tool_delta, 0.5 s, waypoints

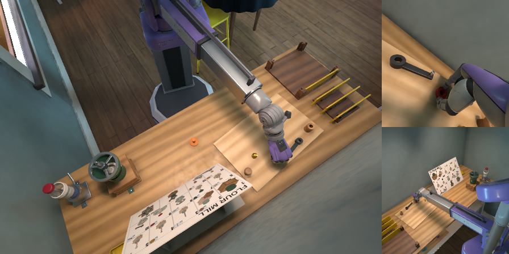R 303 818 230, 0 100 0, 49 0 -87, 8, tips 15 26 122, 16 64 123, 7 33 81, -8 30 74, -17 31 65. Base. Camera 843, -7 91 42, 100 8 0

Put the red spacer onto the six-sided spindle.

R501500491500500500492t501511497i501488498m500498492r500498492l501500494 B500500500
